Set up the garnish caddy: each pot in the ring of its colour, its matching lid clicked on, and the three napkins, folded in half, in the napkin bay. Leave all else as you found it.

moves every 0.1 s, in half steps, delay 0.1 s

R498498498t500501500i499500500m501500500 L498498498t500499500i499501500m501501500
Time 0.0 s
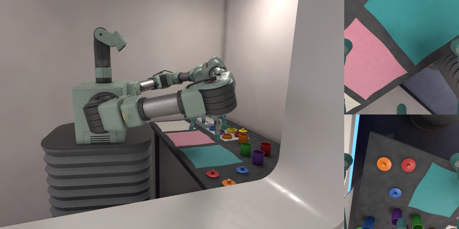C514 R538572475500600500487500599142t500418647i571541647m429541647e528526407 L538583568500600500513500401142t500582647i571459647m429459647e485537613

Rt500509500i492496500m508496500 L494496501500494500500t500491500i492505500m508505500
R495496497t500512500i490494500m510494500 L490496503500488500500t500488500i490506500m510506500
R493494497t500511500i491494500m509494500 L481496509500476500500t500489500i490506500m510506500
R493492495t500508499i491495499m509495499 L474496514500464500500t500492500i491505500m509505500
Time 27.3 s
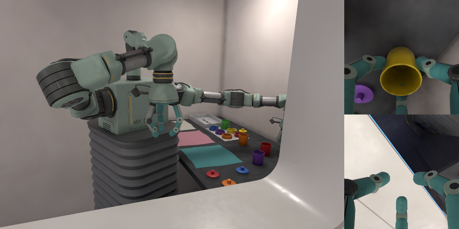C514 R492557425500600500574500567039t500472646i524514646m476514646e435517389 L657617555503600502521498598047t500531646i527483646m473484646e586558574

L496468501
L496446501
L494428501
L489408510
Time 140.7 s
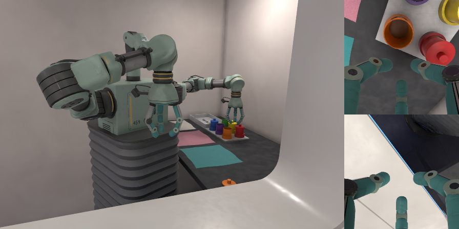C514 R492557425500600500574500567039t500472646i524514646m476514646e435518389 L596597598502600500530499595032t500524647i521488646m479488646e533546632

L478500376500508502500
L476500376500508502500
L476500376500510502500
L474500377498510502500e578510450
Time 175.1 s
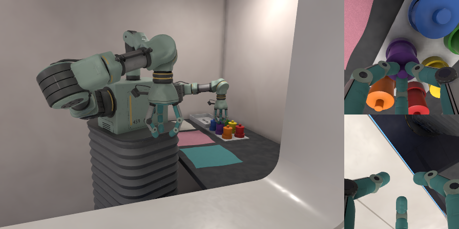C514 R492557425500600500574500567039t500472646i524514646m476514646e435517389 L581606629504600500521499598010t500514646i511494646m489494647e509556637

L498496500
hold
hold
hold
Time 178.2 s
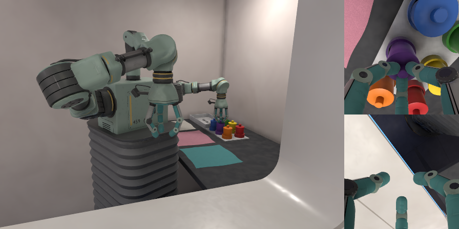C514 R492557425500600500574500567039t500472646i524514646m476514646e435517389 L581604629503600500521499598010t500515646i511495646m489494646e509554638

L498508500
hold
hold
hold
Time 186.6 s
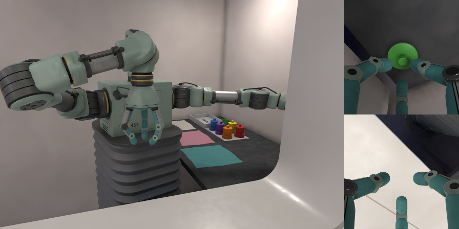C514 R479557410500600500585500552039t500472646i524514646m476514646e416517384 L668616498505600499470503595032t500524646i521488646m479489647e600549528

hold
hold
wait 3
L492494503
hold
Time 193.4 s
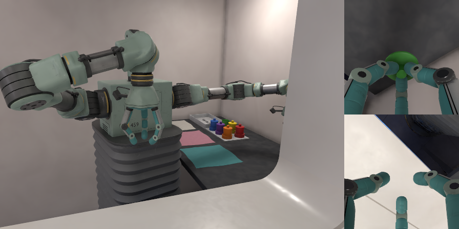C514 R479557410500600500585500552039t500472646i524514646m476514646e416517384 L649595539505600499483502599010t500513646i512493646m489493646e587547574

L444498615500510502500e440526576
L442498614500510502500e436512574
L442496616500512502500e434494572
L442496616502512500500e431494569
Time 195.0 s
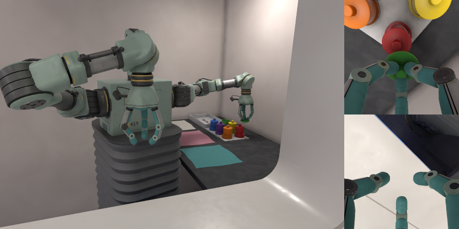C514 R479557410500600500585500552039t500472646i524514646m476514646e416517384 L614595615504600499508501600010t500513646i512493646m489493646e544548612

L444496613502512502500e467486511
L444496613500510500500
L444498615502510500500
L444496615502510500500
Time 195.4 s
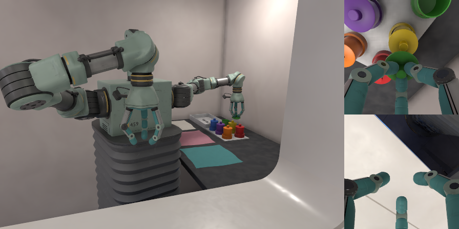C514 R479557410500600500585500552039t500472646i524514646m476514646e416517384 L606595634503600499514501599010t500513646i512493646m489493646e537546615

L446498613502510500500
L452508598502510500500
L459518579502508500500
L473530550
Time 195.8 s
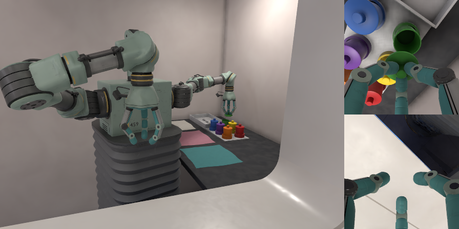C514 R479557410500600500585500552039t500472646i524514646m476514646e416517384 L598596652503600499520500598010t500513646i512493646m489493646e536543615

L486532526
L495524509t500488494i483508490
L496512503
L496502501500500500500
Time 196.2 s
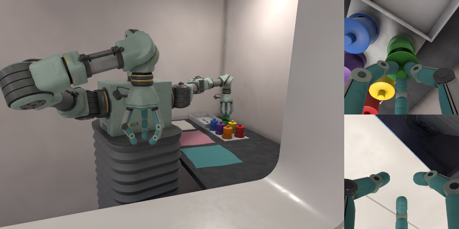C514 R479557410500600500585500552039t500472646i524514646m476514646e416517384 L596601657503600500521500598010t500513646i512493646m489493646e537545615

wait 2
L498498500
hold
L498500500
L498502500
L498504500
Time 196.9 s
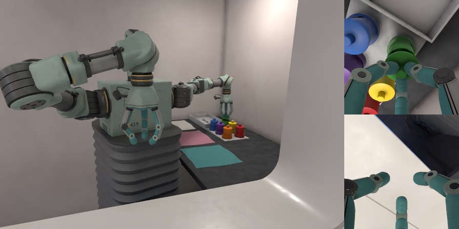C514 R479557410500600500585500552039t500472646i524514646m476514646e416517384 L595601657503600500521500598010t500513646i512493646m489493646e537545615

L498506500
L498508500
L498508500
L498508500
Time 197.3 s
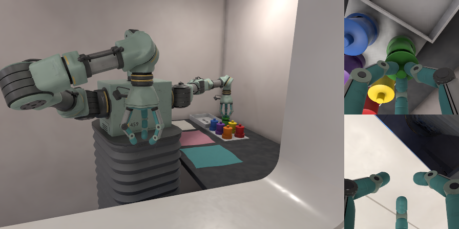C514 R479557410500600500585500552039t500472646i524514646m476514646e416517384 L596603657503600500521500598010t500513646i512493646m489493646e538546615

L498508500
L498508500
L496508501
L496508501
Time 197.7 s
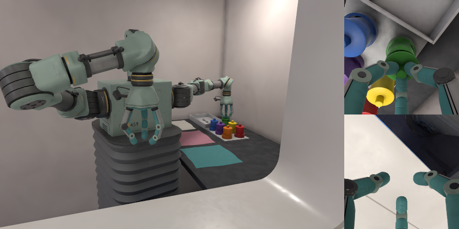C514 R479557410500600500585500552039t500472646i524514646m476514646e416517384 L596604657503600500521500598010t500513646i512493646m489493646e538547615

L496508501
L498508500
L498508500
L498496500
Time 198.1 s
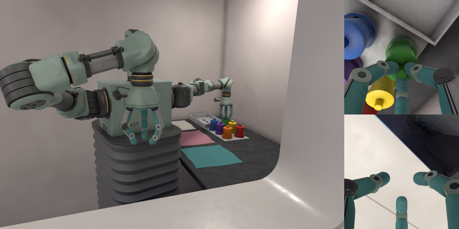C514 R479557410500600500585500552039t500472646i524514646m476514646e416517384 L596606657503600500521500598010t500513646i511493646m489494646e538548615

hold
hold
hold
hold
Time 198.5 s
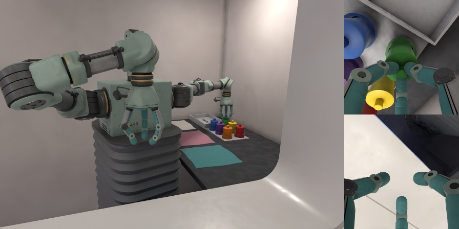C514 R479557410500600500585500552039t500472646i524514646m476514646e417517384 L596606657503600500521500598010t500513646i511493646m489494646e538548615

hold
L496500501
L498506500
L498512500
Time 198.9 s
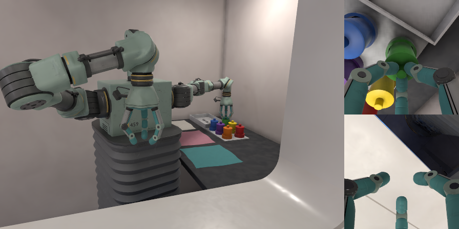C514 R479557410500600500585500552039t500472646i524514646m476514646e416517384 L596606657503600500521500598010t500513646i511493646m488494646e538548615

L498516500
L498518500
hold
Lt500487494i485509491
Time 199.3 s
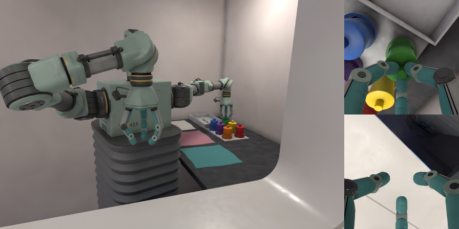C514 R479557409500600500585500552039t500472646i524514646m476514646e417517384 L596606657503600500521499598010t500513646i511493646m488494646e538549614

hold
L498518500
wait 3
L500504502
hold
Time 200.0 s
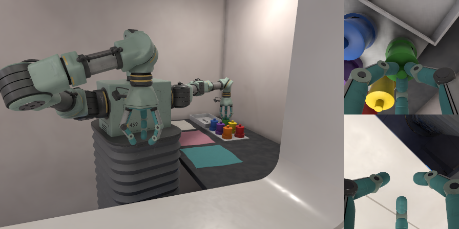C514 R479557409500600500585500552039t500472646i524514646m476514646e417517384 L596606657503600501521499598010t500513646i511494646m488494646e538549615

L500500502
L498494500
L498488500
L498484500
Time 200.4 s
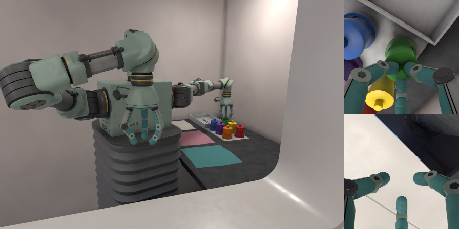C514 R479557410500600500585500552039t500472646i524514646m476514646e417517384 L596606657503600500521499598010t500513646i512493646m489494646e538548614

hold
L496488499
hold
hold
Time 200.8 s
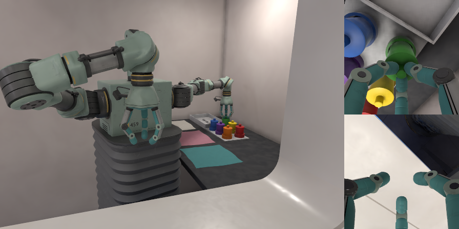C514 R479557410500600500585500552039t500472646i524514646m476514646e416517384 L596604657503600500521500598010t500513646i512494646m489494646e538547615

hold
hold
L498498500
hold
L500500500
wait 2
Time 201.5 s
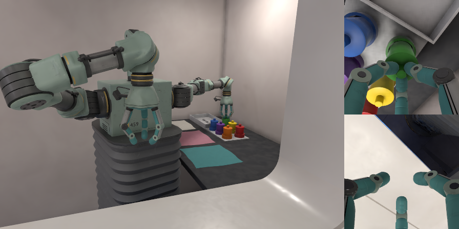C514 R479557410500600500585500552039t500472646i524514646m476514646e416517384 L596604657503600500521500598010t500513646i512494646m489494646e538547615

Li483508490
hold
hold
L498500498
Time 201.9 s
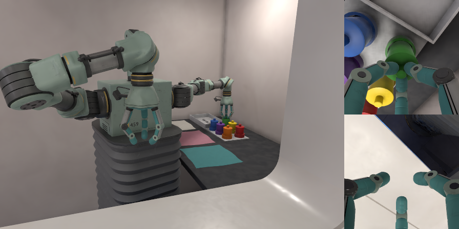C514 R479557410500600500585500552039t500472646i524514646m476514646e416517384 L596605657503600500521500598010t500513646i511493646m488493646e538547614

L498502498
L496506501
L496506501
hold
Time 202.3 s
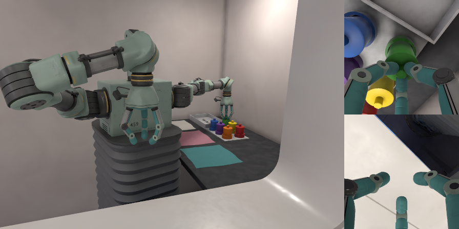C514 R479557410500600500585500552039t500472646i524514646m476514646e416517384 L596606657503600500521500598010t500513646i511493646m488493646e538547615

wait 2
Lt500490495i488507493m512508493
L498498500t500497499i496502498m504503498
Lt500501500i501500500m499500500
Lt500502500i502499500m498499500
Lt500503500i502498500m497498500
Lt500504500i503498500m497498500
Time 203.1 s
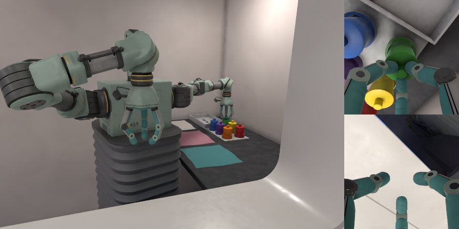C514 R479557410500600500585500552039t500472646i524514646m476514646e416517384 L596606657503600500521500598014t500515647i513492646m487493647e538548614

Lt500513500i511493500m490494500
Lt500516500i515491500m489493500
Lt500515500i516491500
L496498501t500507500i513493500
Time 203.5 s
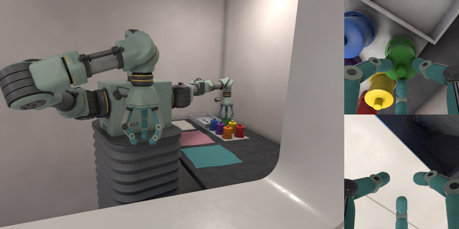C514 R479557410500600500585500552039t500472646i524514646m476514646e416517384 L596606656503600500521500598038t500528647i523486646m478487646e538548614

Lt500500499i509495500
Lt500497500i500500501
Li495503500
Li493504500
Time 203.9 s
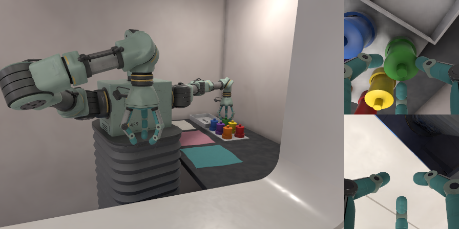C514 R479557410500600500585500552039t500472646i524514646m476514646e416517384 L596606657503600500521500598049t500531646i532481647m474485647e538548614

Li495503500
hold
hold
R496498501500496500500t500497500i502501500m498501500 L498486500
R494498501500490500500 L498472500
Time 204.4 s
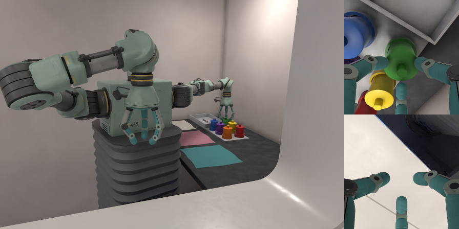C514 R479557410500600500585500552039t500472646i524514646m476514646e416517384 L596606657503600500521500598044t500530647i526485647m474485647e538548615

R492498499500480500500t500498500 L498452500
R492498499500474500500 L498438498500502500500
R490498498500466500500 L498436488500512500500
R488498498500460500500 L500442476500522500500
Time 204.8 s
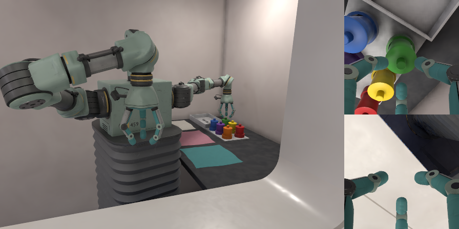C514 R479557410500600500580500559044t500470646i526515646m474515646e416517384 L596600657503600500521500598044t500530647i526485647m474485647e538544614

R487498496500456498500 L503460465500532500500
R488498498500454498500 L504478459500536500500
R488498498500454500500 L505490455500538500500
R488498498500452500500 L505494455500540502500e482502503
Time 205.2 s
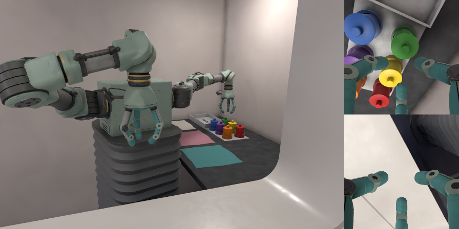C514 R477557409500600500564500577044t500470646i526515646m474515646e413516385 L597593652503600500536499593044t500530647i526485647m474485647e536539615

R488498498500452500500 L505496455500540502500
R488498498500454500500 L507496452500540500500
R488498498500454500500 L507496452500540500500
R486496498500454500500 L505496455500540500500
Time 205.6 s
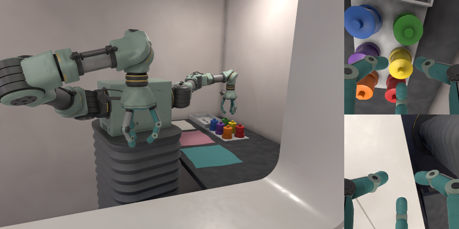C514 R476557408500600500541500591044t500470646i526515646m474515646e411515385 L598593644502600500556499583044t500530647i526485647m474485647e533539616

R486498498500454498500 L505496455500540500500
R488498498500454500500 L505496455500540500500
R488498498500454500500 L505496455500540500500
R488498498500454500500 L505496455500540502500
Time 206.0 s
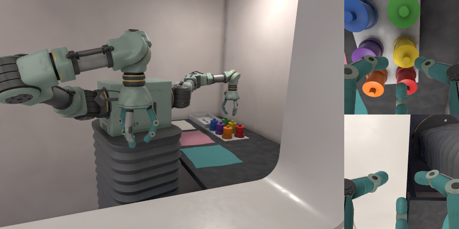C514 R474557408500600500516500599044t500470646i526515646m474515646e409514386 L600592636502600500574499568044t500530647i526485647m474485647e532538616

R487498496500454500500 L505496455500540502500
R487498496500452500500 L507494454500540500500
R487498496500452500500 L505494455500540500500e504500499
R486498498500454498500 L505494455500540500500
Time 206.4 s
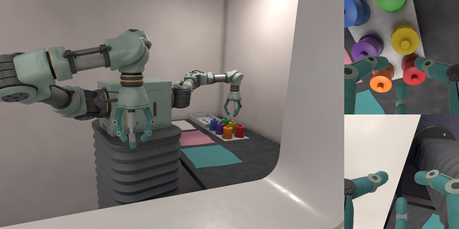C514 R472557407500600500489500599044t500470646i526515646m474515646e407513386 L601592629501600500587500549044t500530647i526485647m474485647e532536616

R486498498500454498500 L501496455500540500500
R486498498500454500500 L501496455500540500500
R488498498500454500500 L498496456500540500500
R488498498500454500500 L498496456500540500500
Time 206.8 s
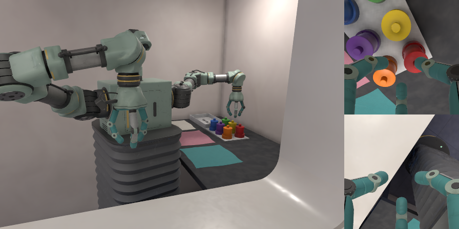C514 R471557407500600500463500593044t500470646i526515646m474515646e405513387 L602592621500600500596500528044t500530647i526485647m474485647e532536616

R488498498500454500500 L496498456500540500500
R488498498500454500500 L494498458498540500500
R488498498500454500500 L492496459498540500500
R488498498500452500500 L490496459500540500500
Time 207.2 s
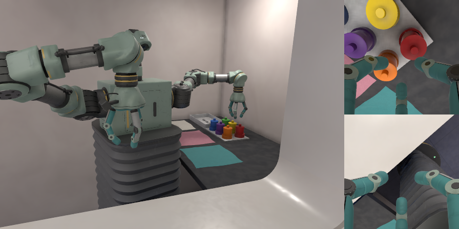C514 R469557406500600500440500580044t500470646i526515646m474515646e403512387 L602592614500600500600500505044t500530647i526485647m474485647e531534616

R488498498500452500500 L488496459500540500500e496498501
R486498498500454500500 L486496460500540500500e496498501
R486498498500454498500 L486496460500540500500e496500501
R486496498500454498500 L486496460500540500500
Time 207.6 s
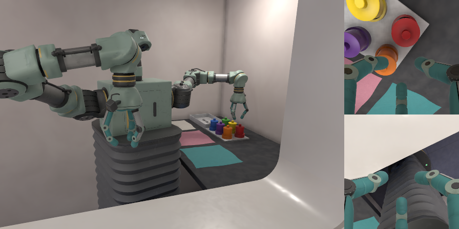C514 R467557406500600500420500560044t500470646i526515646m474515646e401511388 L600592607500600500598500482044t500530647i526485647m474485647e531533616

R488498498500454500500 L484498460500540500500
R488498498500454500500 L484498462498540500500
R488498498500454500500 L486498462498540500500
R487498496500454500500 L486496460498542500500
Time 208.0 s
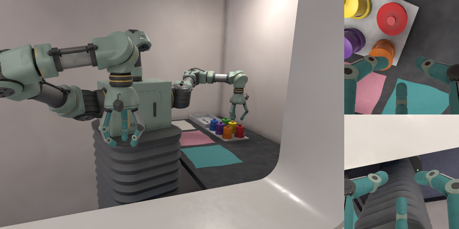C514 R466557405500600500407500537044t500470646i526515646m474515646e399511388 L598592600500600500592500460044t500530647i526485647m474485647e530533616

R487498496500454500500 L486496460500542500500
R488498498500454500500 L484496460500540500500e500498500
R488498498500452498500 L484498460500540500500
R488498498500452500500 L484498460500540500500
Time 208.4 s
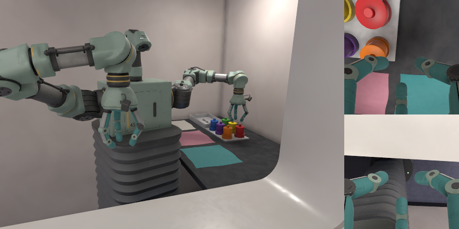C514 R464557405500600500401500512044t500470646i526515646m474515646e397511389 L596591593500600500579500439044t500530647i526485647m474485647e530531616

R488498498500454500500 L486498460500540500500
R486498498500454500500 L486496462498540498500
R486498498500454500500 L486496462498540498500
R486498498500454500500 L484496462498540500500
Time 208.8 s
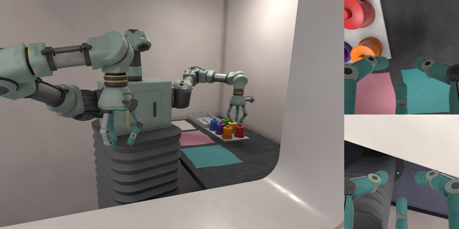C514 R463557404500600500401500485044t500470646i526515646m474515646e395510390 L594591587500600500563500423044t500530647i526485647m474485647e530530615

R488498498500458500500 L485498464500536500500
R490498498500464500500 L487498470500530500500e508504499
R492498499500472500500 L491498477500524500500e508504499
R494498499500480500500 L493498483500518500500
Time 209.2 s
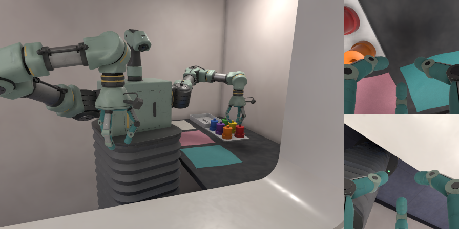C514 R461557404500600500408500461044t500470646i526515646m474515646e393510390 L592591581500600500546500411044t500530647i526485647m474485647e531529615

R494498501500488500500 L494498489
hold
L496496499
hold
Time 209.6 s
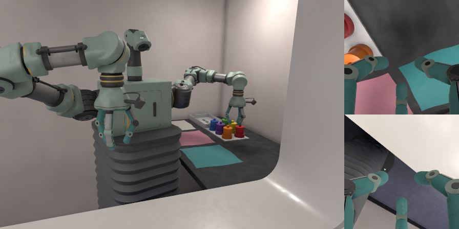C514 R460557404500600500412500452044t500470646i526515646m474515646e393510390 L592592578500600500539500408044t500530647i526485647m474485647e532530615

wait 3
R498498500
hold
hold
L498498500
R498498502 L499498496500502500500 B500500501
L501498494 B499500503
L504498489 B499500505
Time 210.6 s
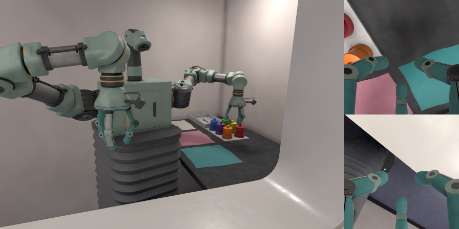C514 R461557404500600500412500452044t500470646i526515646m474515646e393510390 L592591578500600500538500408044t500530647i526485647m474485647e532530615

L506496485500502500500 B499500506
L509496480500504500500 B498500507
L511496476500506500500 B498500509
L512498474 B498500510
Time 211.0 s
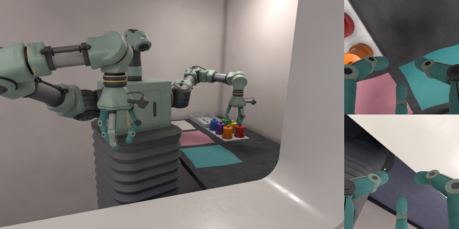C514 R463557404500600500413500451044t500470646i526515646m474515646e395510390 L591591579499600500539500408044t500530647i526485647m474485647e532529616

L516498469500506498500 B497500511
L517498463500506498500 B497500513
R496498501 L518496461500508498500 B497500515
L520496457498508500500e545510487 B497500515
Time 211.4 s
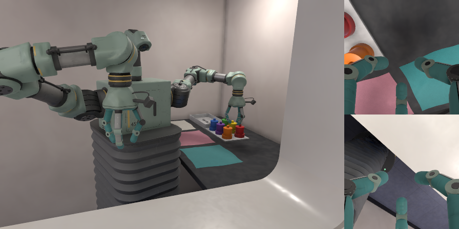C514 R466557406500600500415500447044t500470646i526515646m474515646e398510389 L591591579500600500539500408044t500530647i526485647m474485647e533529618

L523498452500508500500 B496500516
L525498450500508500500 B496500517
L527498448500510500500 B496500519
L526496444500510500500 B496500520
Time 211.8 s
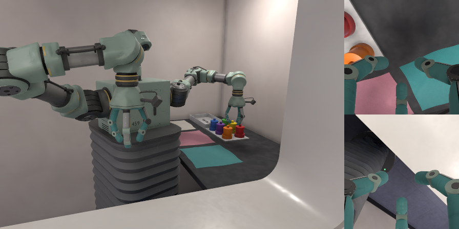C514 R470557407500600500418500443044t500470646i526515646m474515646e403510387 L591591579500600500539500408044t500530647i526485647m474485647e534530621

L530496441500510500500 B495499521
L529496439500512500500 B495499521
L531496437500512498500e565516474 B495500522
L533498435500512498500 B495500523
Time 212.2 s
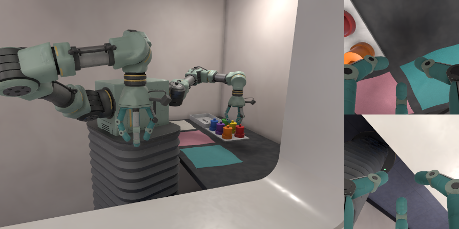C514 R475557410500600500421500438044t500470646i526515646m474515646e409510386 L591591580499600500539500408044t500530647i526485647m474485647e536531623

L536498432498512498500 B495500523
L534498430498512500500 B495500524
L534496428500512500500 B494500524
L534498426500512500500 B494500525
